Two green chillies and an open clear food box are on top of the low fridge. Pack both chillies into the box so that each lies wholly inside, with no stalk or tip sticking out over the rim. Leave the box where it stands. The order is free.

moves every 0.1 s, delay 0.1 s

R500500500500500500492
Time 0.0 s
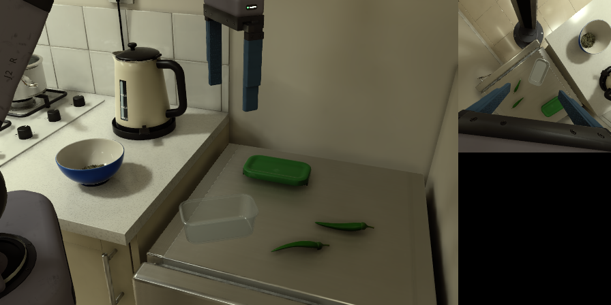C528 R502571432499600499456500590128e451501375

R506506501
R516517501500501499488
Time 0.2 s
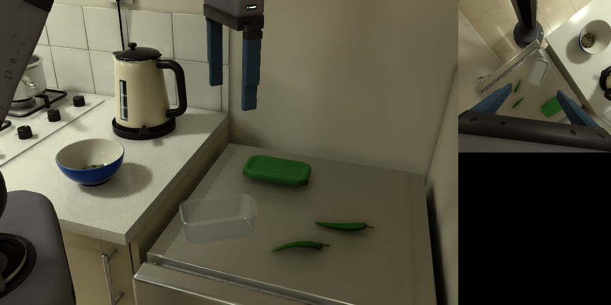C528 R503571432499600499456500590120e452502375

R526528502501504498500
R533535503502508497487
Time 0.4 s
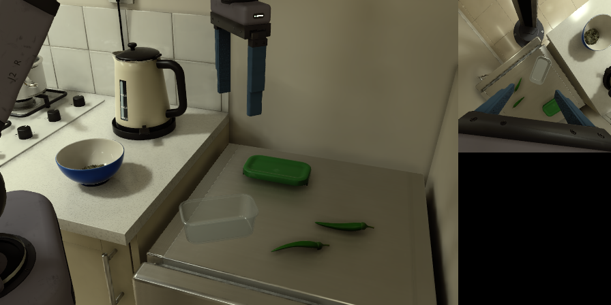C528 R510579432501600500460500592096e455503377

R537538503502511496500
R537539503502512494488
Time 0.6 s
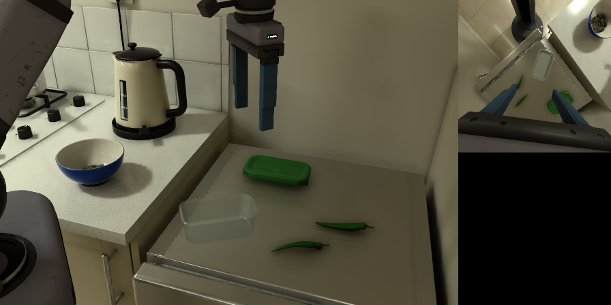C528 R516586433503600501466500594095e459507379

R538539503502513493500
R537539503502514493487
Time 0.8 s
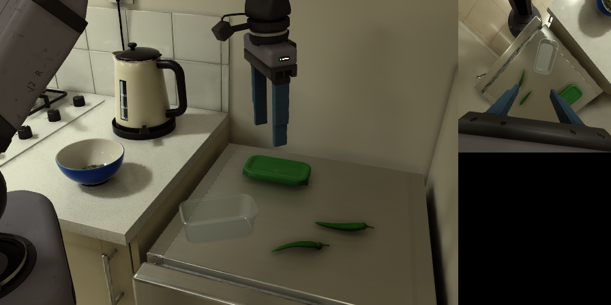C528 R524594433508600502475500597083e463510381

R537539503502514493500
R537539504502513493488
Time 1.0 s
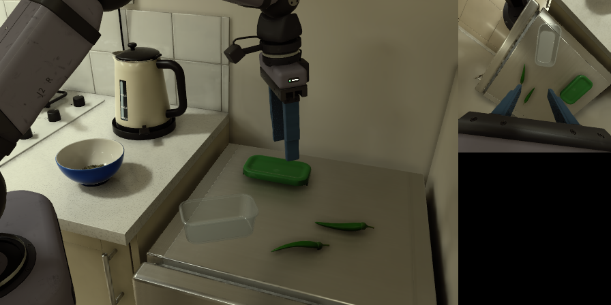C528 R532603434513599502486500599070e467515383

R536539504502513493500
R535540503501513493488
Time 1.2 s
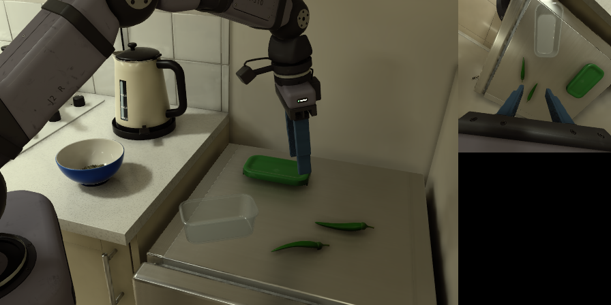C528 R542614435519598501498499600047e471520386

R535541503501513493500
R534542503500513493500
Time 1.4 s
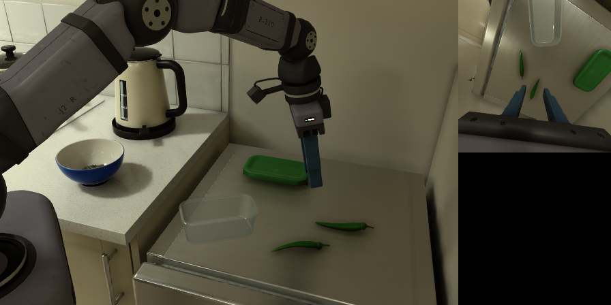C528 R549623435523597499508499600047e476528388

R532542503500511494500
R529543503500509495500
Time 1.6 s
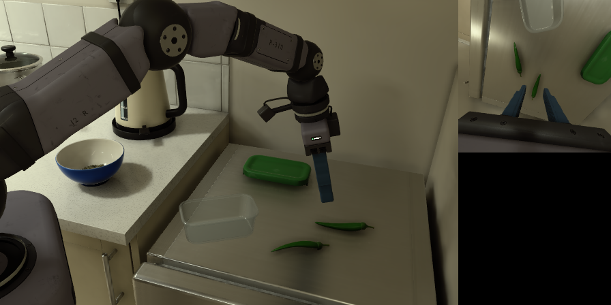C528 R554630436526597497514499599047e480537391

R522537502500506497500
R513529501500503498500
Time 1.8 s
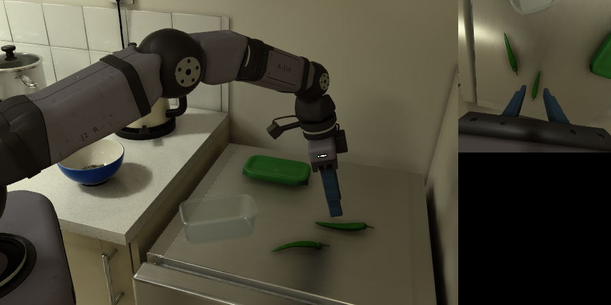C528 R560640436528596495520499598047e483548393

R506517501
hold
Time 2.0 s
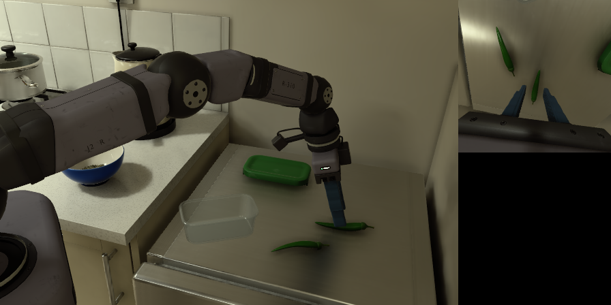C528 R561643436529596495520499598047e484552393

hold
hold
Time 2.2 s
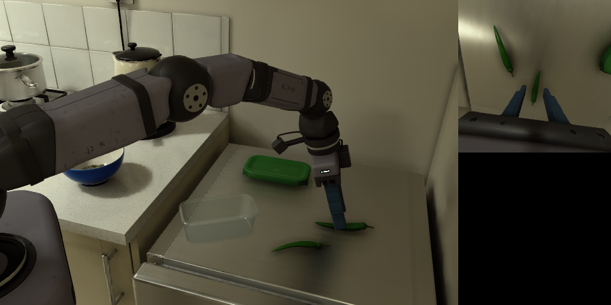C528 R561643436529596495520499598047e484552393

R500500500500500500497
R500501501
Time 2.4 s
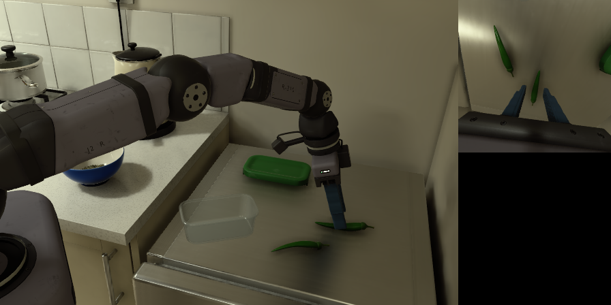C528 R561643436529596495520499598044e484552393

R500504502500500500497
R500505502
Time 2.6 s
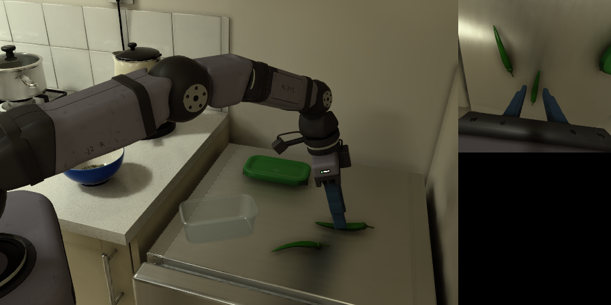C528 R560644437529596495520499598041e484553393

R501505502500501500497
R501505502
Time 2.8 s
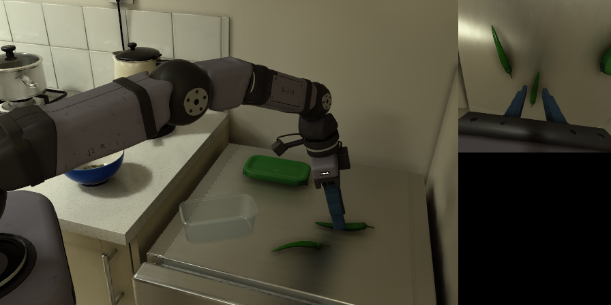C528 R561645437529596495521499598038e484555394

R500506501500500500497
R500505501
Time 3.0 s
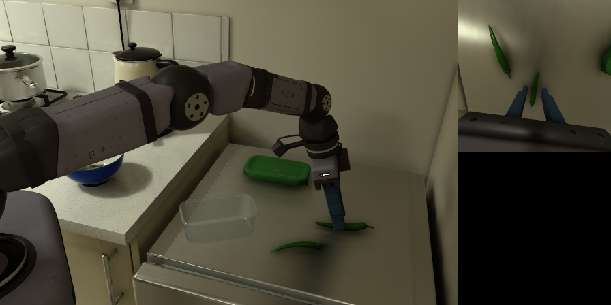C528 R561646437529596495521499598035e484556394

R500505500500500500497
R500506500
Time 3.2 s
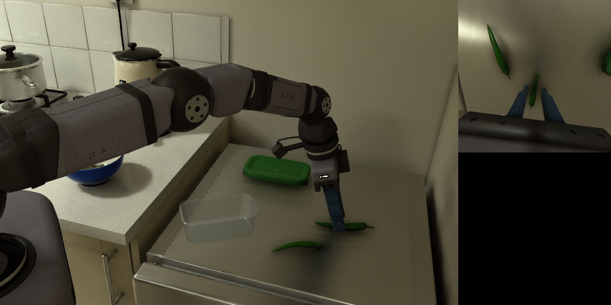C528 R561647437529596495521499598032e484557394

R500506500500500500497
R500506500
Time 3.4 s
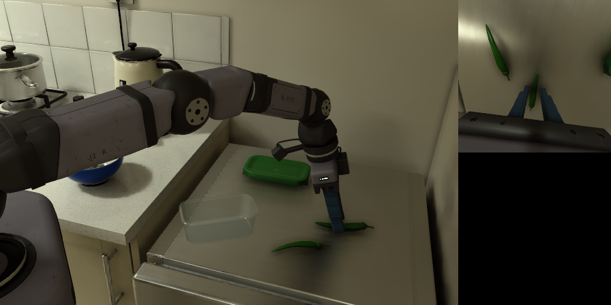C528 R561649437529596495521499598029e484558394

R501506500500500500497
R500500500
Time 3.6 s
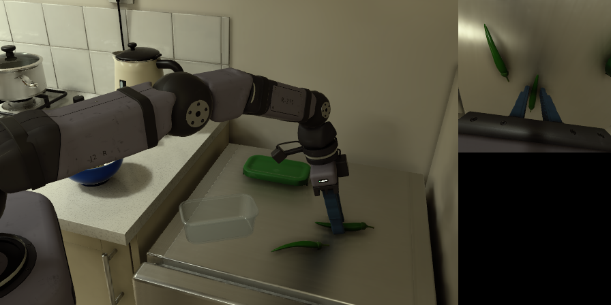C528 R561649437529596495521499598026e484559394

hold
hold
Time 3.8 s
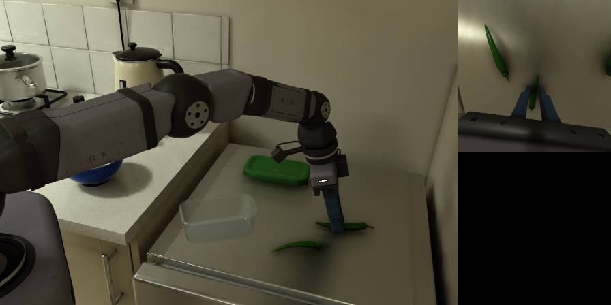C528 R561649437529596495521499598026e484559394

hold
hold
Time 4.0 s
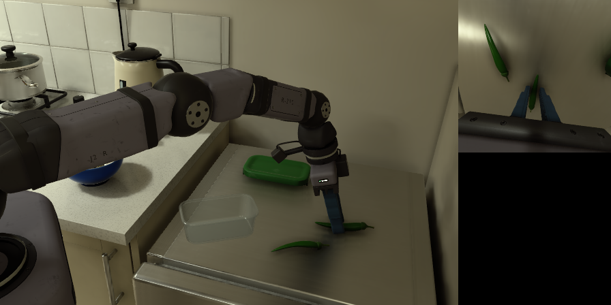C528 R560649437529596495521499598026e484559394

hold
R501500500500500500497
hold
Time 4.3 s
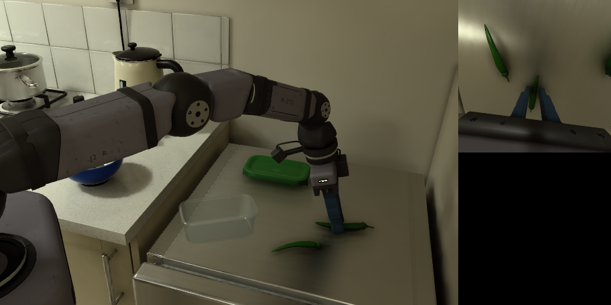C528 R561649437529596495521499598022e484559394

R500500500500500500497
R500500500
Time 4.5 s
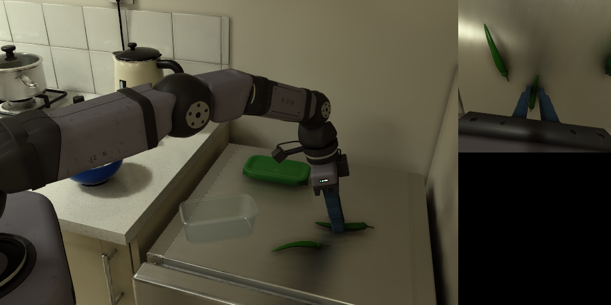C528 R561649437529596495521499598019e484559394

R500500500500500500497
R500500500
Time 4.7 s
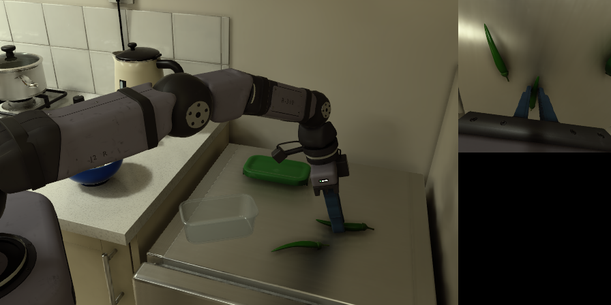C528 R561649437529596495521499598016e484559394

R500500500500500500497
hold
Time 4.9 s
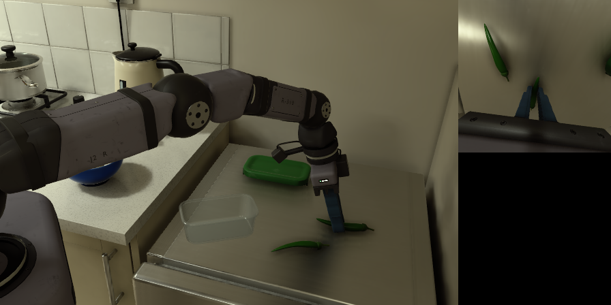C528 R561649437529596495521499598015e484559394

hold
hold
R499488500
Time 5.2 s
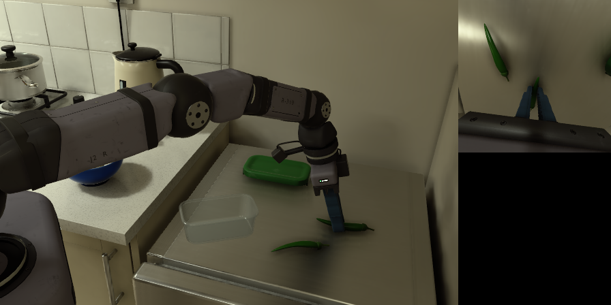C528 R561649437529596495521499598015e484559394

R497475500
R488467499500498499500
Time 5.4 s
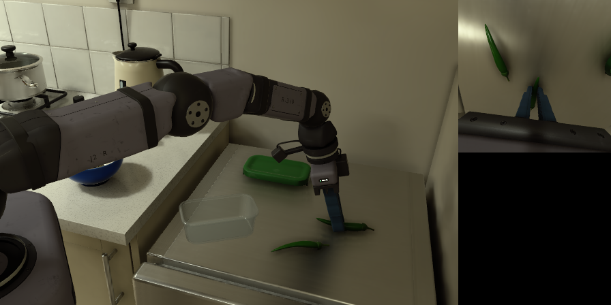C528 R561646438529596495521499598015e483554394

R476466498500496500500
R466470497500494500500
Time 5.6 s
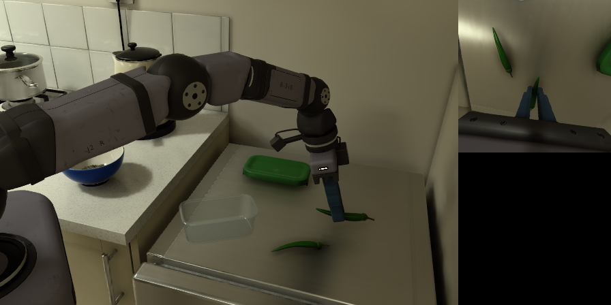C528 R557639437529595496519499598015e480542393

R457479497500492501500
R451488496499491501500
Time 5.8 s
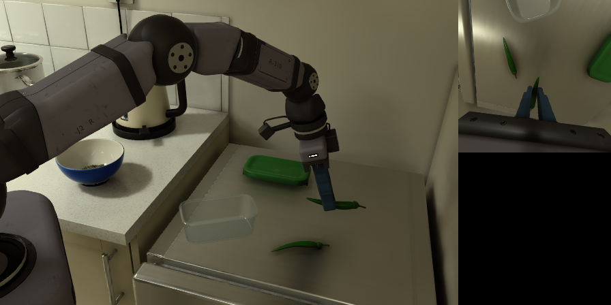C528 R547631437530595498512498599015e475530391

R448493495499490501500
R447496495499490501500
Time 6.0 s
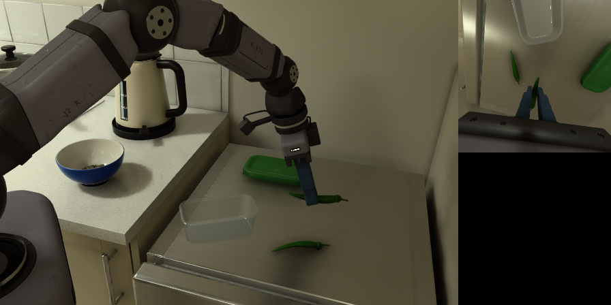C528 R539630436530595500506499600015e469521389

R447497495499491501500
R446497495499491501500
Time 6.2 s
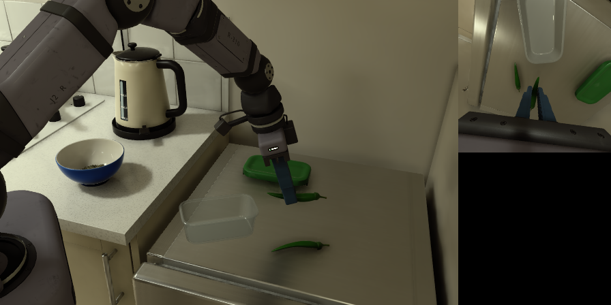C528 R524628435530595502497499600015e463514387

R447497495499491501500
R447497495499491501500
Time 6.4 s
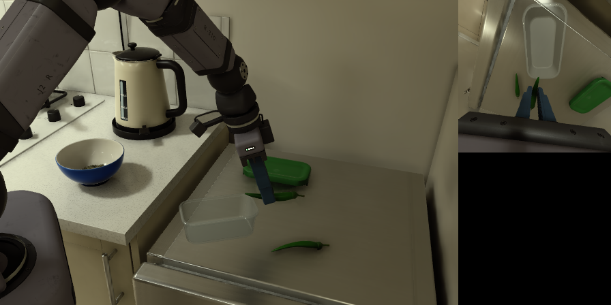C528 R513627434530595504490499600015e456509385

R448499496499493501500
R457502497500495501500
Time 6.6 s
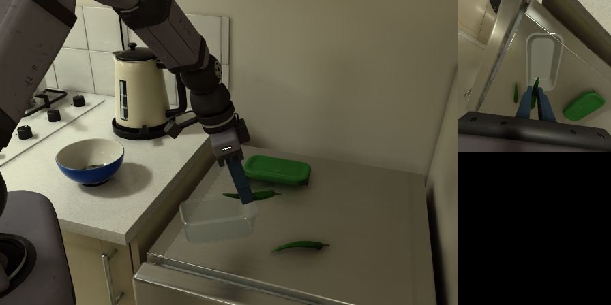C528 R502627433529595505484500599015e451505384

R469505497
R483506498
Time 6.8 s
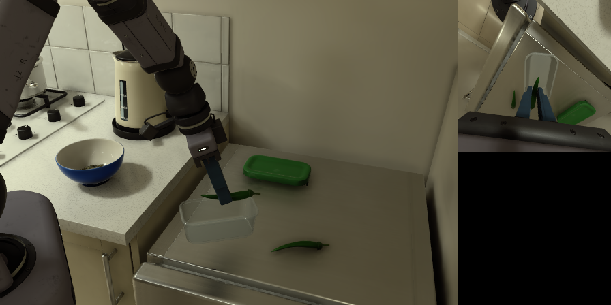C528 R496627432529595506482499598015e447504383

R494503500
hold
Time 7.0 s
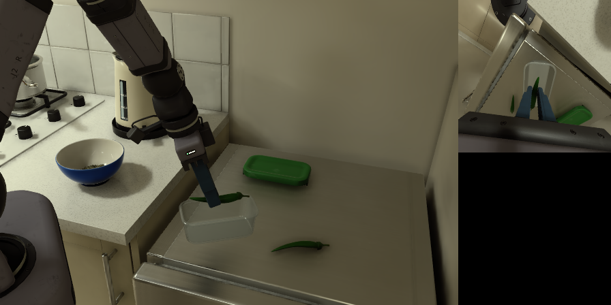C528 R493629432529596506482499598015e447504383

hold
R498511498499500500500
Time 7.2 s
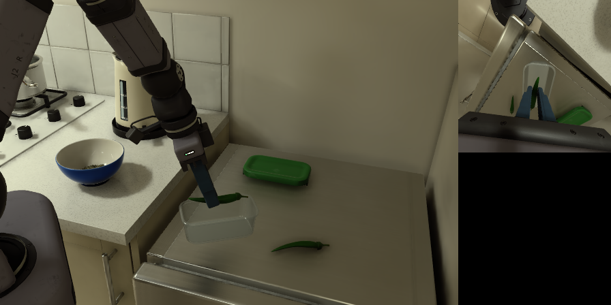C528 R493629432529596506482499598015e447504383

R497524497
R497533499
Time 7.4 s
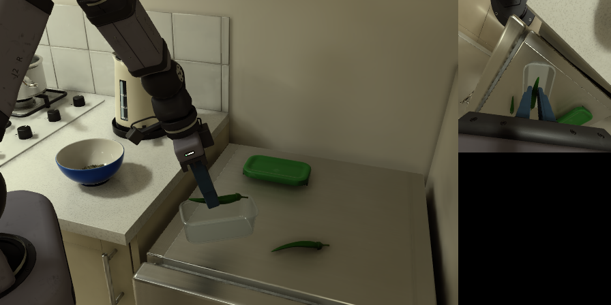C528 R492632432529596505482500598015e448506386

R499535500
R500528500
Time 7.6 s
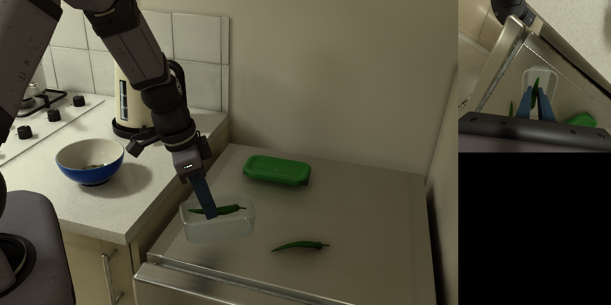C528 R492641431529596505482501598015e450510390

R500519500
R500511500
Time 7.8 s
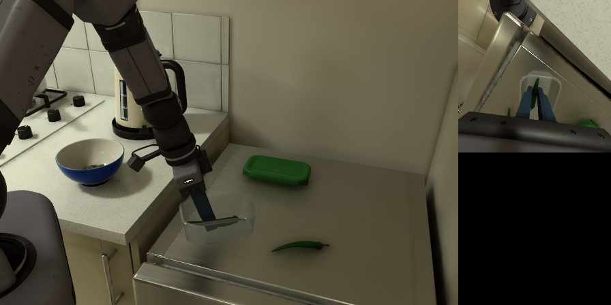C528 R492645431529596505482500598015e452512392

R500507500500499500505
R500504500
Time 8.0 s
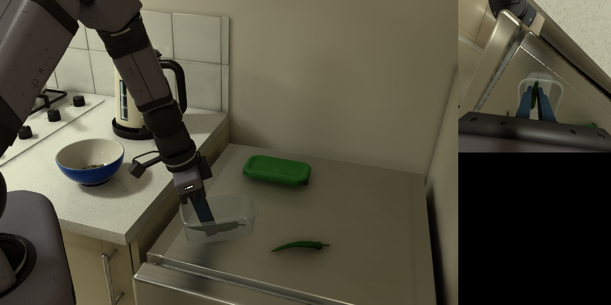C528 R492647431529596505482500598015e452513393

R500502500500500500500
hold
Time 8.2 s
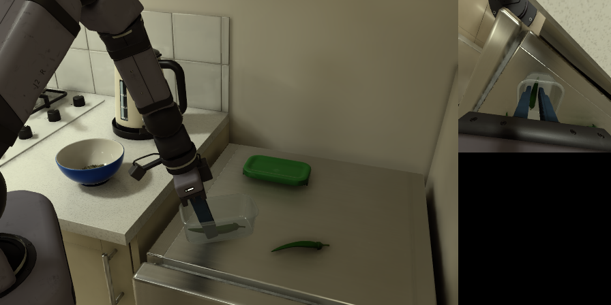C528 R492648431529596505482500598020e453513394

hold
hold
R500487500
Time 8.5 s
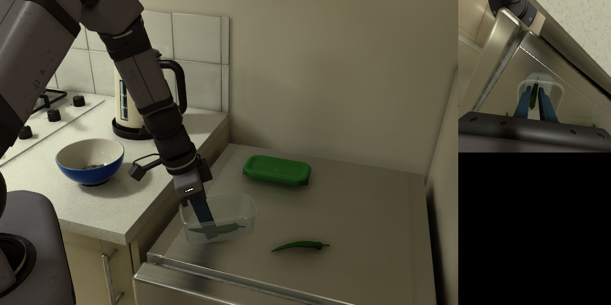C528 R492648431529596505482500598020e453513394

R500472500
R501457499
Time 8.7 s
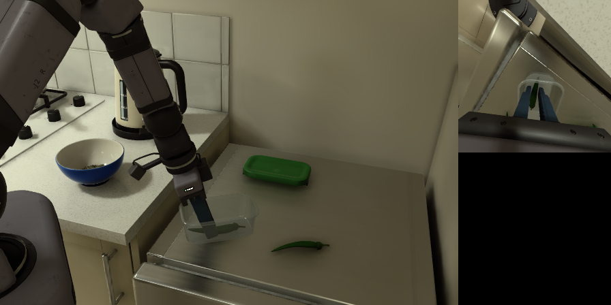C528 R492642432529596505482500598020e451510390

R505452497500500501506
R520461493499500504500
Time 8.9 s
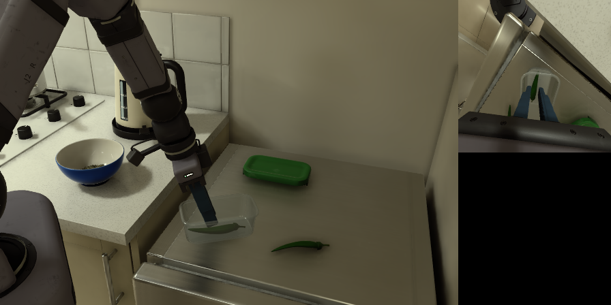C528 R493631431528596505482500598024e448505384

R536477489498501507510
R546494487498501509500
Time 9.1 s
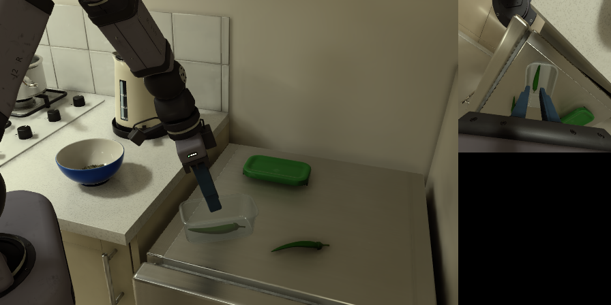C528 R498626429525597504482500598035e451504381

R549507486498500510507
R549514485498500510500
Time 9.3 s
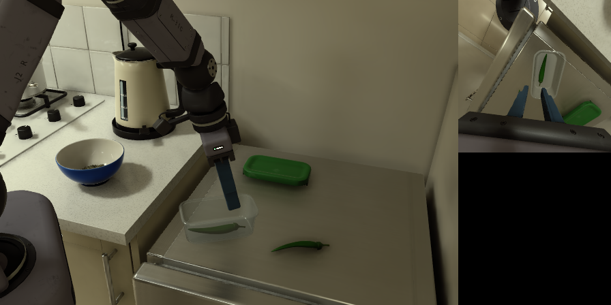C528 R508626427518598503483500599042e459508381

R548517486498500509503
R544522487498500509500
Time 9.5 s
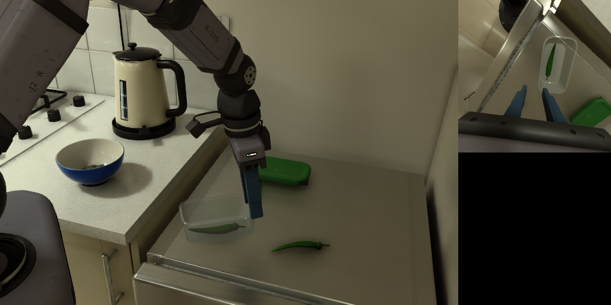C528 R518629423510600502483500599044e468514382

R539527488499501508500
R527528492
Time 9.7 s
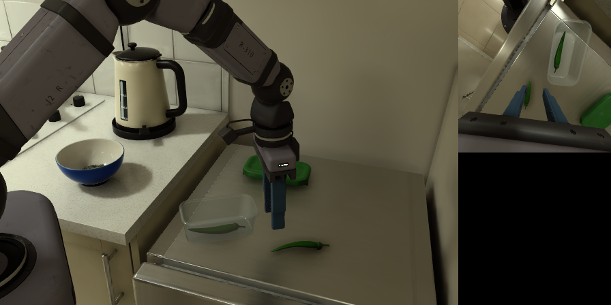C528 R527635421502600500484500599044e476523382

R514524496500500501500
R504513500
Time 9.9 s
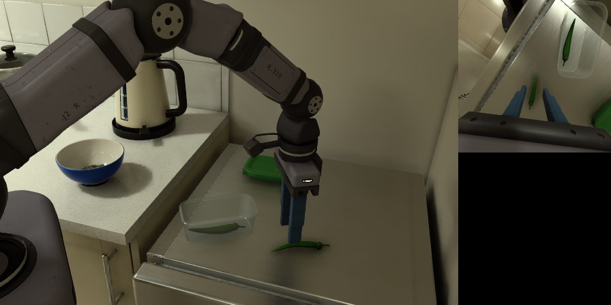C528 R532641419500600500484500599044e480528383

hold
R501500500
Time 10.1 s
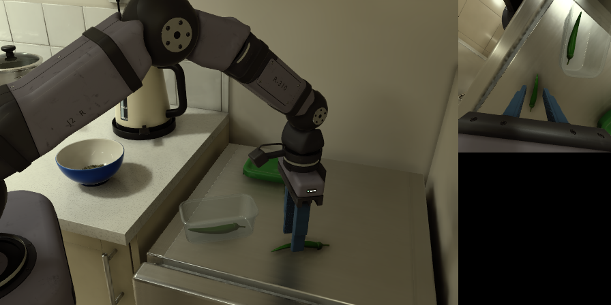C528 R533643419499600500484500599044e481529383

hold
R500501500500500500497
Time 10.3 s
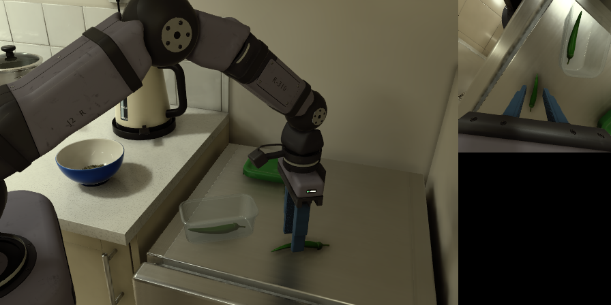C528 R533643419500600500484500599044e481529383

R502507502500501500500
R504514504500502499497
